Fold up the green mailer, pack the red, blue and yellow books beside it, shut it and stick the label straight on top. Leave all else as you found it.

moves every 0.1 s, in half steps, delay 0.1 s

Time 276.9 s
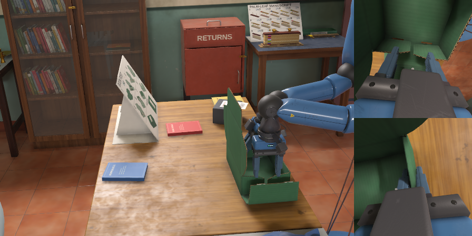C524 R549691593446584495493501600015e654628623 L560680534500600500600500504060e639624522

R498504504502500500492
R498504502502502500493
hold
hold
hold
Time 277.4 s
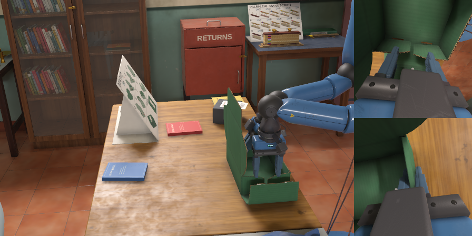C524 R549691593446584496493501600013e654628623 L560680534500600500600500504059e639624522

hold
hold
hold
hold
hold
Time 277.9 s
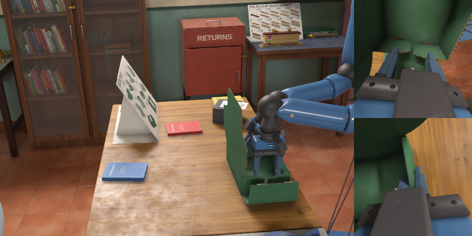C524 R549691593446584496493500600013e654628623 L560680534500600500600500504059e639624522

hold
hold
hold
hold
hold
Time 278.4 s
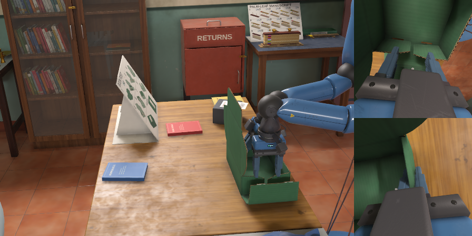C524 R549691593446584496493500600012e654628623 L560680534500600500600500504059e639624522

R498504502510502501509
R498506504520502501500
R498508506526502502500
R498510506528502502509
R498516502518502501509
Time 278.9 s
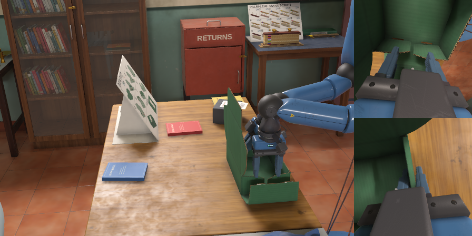C524 R549691594445583506492487599017e653628622 L560680534500600500600500504059e639624522

R498522502510502501509
R498526500506502498509
R500524500506504498509
R500524500
R498526500504502500509
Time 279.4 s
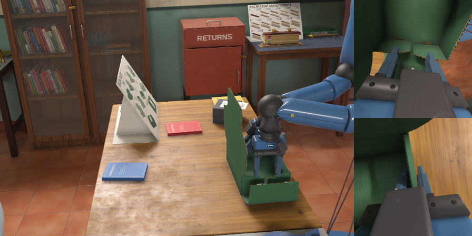C524 R549692595446583509492484598021e651628621 L560680534500600500600501503059e639624522

hold
R498522498502502504509
hold
hold
hold
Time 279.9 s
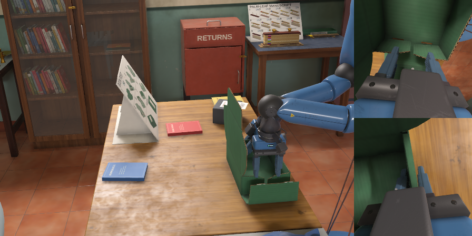C524 R549693595446584510493484598022e651628621 L560680534500600500600500503059e639624522

R498520500502500502510
R498520500502500502508
hold
hold
hold
hold
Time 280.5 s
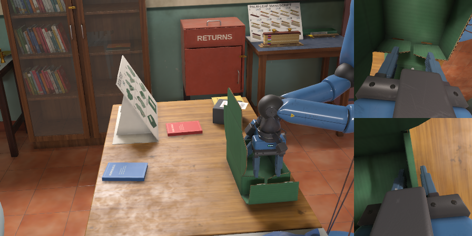C524 R549693594447584509492484598030e651628621 L560680534500600500600500504059e639624522

R496518500
R496520500
R496522500
R496524500
R496526500
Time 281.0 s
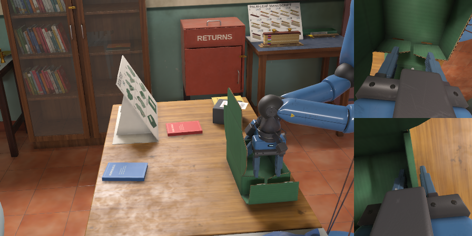C524 R549694594447584509492484598030e651628621 L560680534499600500600501504059e639624522

hold
R496516502
R496500502
R496492500498504506500
R496490498488504505500
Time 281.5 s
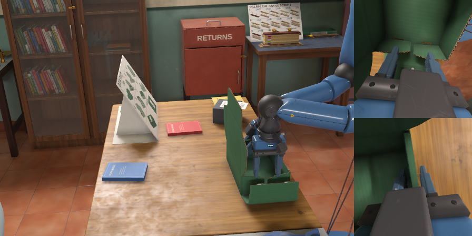C524 R549693594447584509492484598030e651628621 L560680534500600500600500504059e639624522

R496490496480502503500
R498490496478500501500
R498492496482500501500
hold
hold
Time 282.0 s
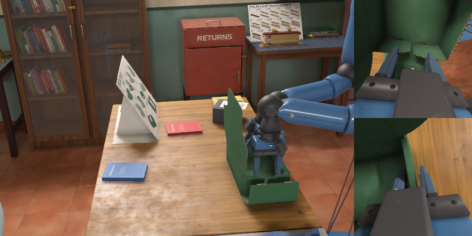C524 R549691593446584496493500600030e654628623 L560680534500600500600500504059e639624522

hold
hold
hold
R498504500
hold
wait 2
